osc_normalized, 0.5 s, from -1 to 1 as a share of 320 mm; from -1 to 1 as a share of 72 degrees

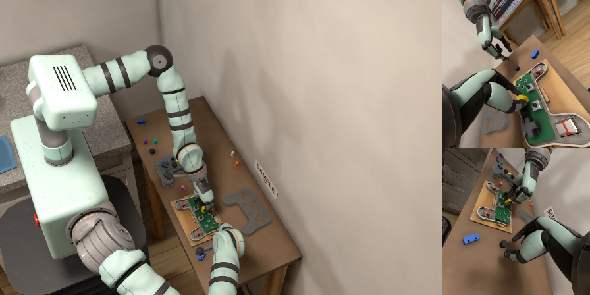R 371 -187 64, 0 0 -100, 51 86 0, 12, tips 13 22 104, 13 57 106, 5 37 62. L 373 -39 50, -1 1 -100, -25 97 1, 3, tips 13 -27 104, 13 -49 106, 5 -37 54. Base. Camera 4 -836 1452, 29 55 -78, 90 -43 3

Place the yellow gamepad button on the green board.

[0.000, 0.000, 0.000, 0.000, 0.000, 0.000, 0.69, 0.000, 0.000, 0.000, 0.000, 0.000, 0.000, 0.000, 0.000, 0.000, 0.000, -0.003, -0.026, -0.002, 0.011, 0.000, 1.00, 0.000, 0.000, 0.000, 0.000, 0.000, 0.000, 0.000, 0.000, 0.000, 0.000, 0.000, 0.000]
